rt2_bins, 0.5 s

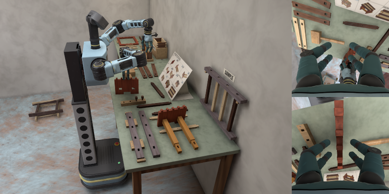R 265 140 163, 0 0 -100, 13 99 0, 47, tips 18 -31 131, 19 31 131, -19 31 131, -19 -31 131. L 459 241 352, -3 12 -99, 28 -95 -12, 42, tips 19 29 131, 19 -29 131, -19 -29 131, -19 29 131. Base. Camera 115 -1537 1010, 16 83 -53, 98 -19 0

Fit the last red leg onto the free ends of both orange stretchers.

0 128 128 80 129 128 128 149 128 128 128 128 128 128 128 128 128 128 128 128 128 128 128 128 128 128 159 128 128 128 128 128 128 128 128 128 128 128 128 128 128 128
